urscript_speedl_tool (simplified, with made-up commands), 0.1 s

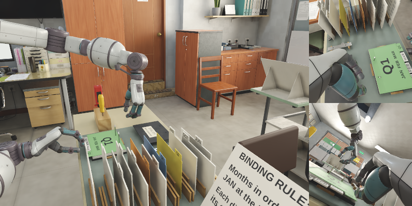R -330 487 822, 76 57 30, 53 -82 22, 15, tips 22 39 153, 33 75 155, 9 75 154. L -139 421 1027, -43 85 28, -49 -49 72, 18, tips 21 -39 153, 30 -77 154, 6 -77 155. Base. Camera 1351, -1 34 94, 100 2 0

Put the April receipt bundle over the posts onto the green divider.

right: speedl(in_tool([-0.062, 0.208, -0.088, 0.27, -0.03, 0.03]), a=5)
right: rq_move(226)
right: set_thumb([0.000, 0.014, 0.000])
right: set_index([0.000, 0.000, 0.000])
right: set_middle([0.000, 0.000, 0.000])
left: speedl(in_tool([0.000, 0.000, 0.000, 0.00, 0.00, 0.00]), a=5)
left: rq_move(217)
left: set_thumb([0.000, 0.000, 0.000])
left: set_index([0.000, 0.000, 0.000])
left: set_middle([0.000, 0.000, 0.000])
set_base([0.000, 0.000, 0.00])
